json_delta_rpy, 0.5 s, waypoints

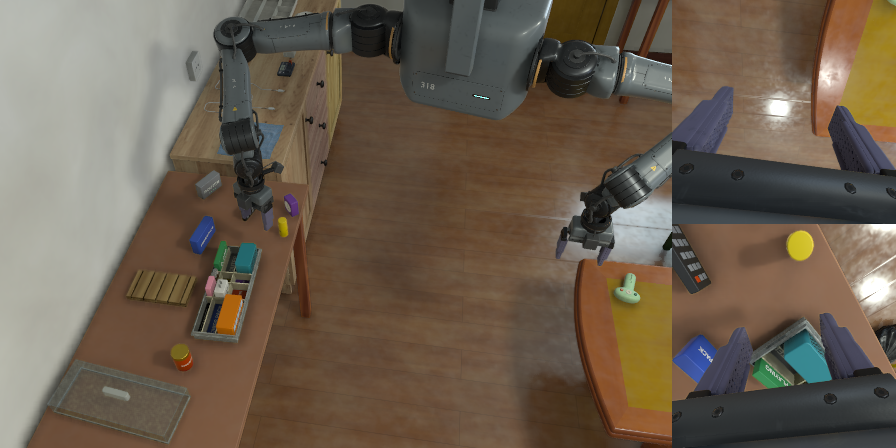R 400 -431 783, 0 -1 -100, 23 97 -1, 67. L 187 399 746, 0 0 -100, -14 99 0, 94. Base. Camera 1331 202 1974, -62 -26 -74, -37 93 -2

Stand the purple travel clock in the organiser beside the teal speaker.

{"right": {"position": {"x": -137.4, "y": 25.9, "z": -11.7}, "rotation": {"roll": 0.5, "pitch": 0.2, "yaw": -17.2}}, "left": {"position": {"x": -0.4, "y": -0.2, "z": 0.1}}, "base": {"forward": 0.0, "left": -0.1, "turn_left": 0.0}}
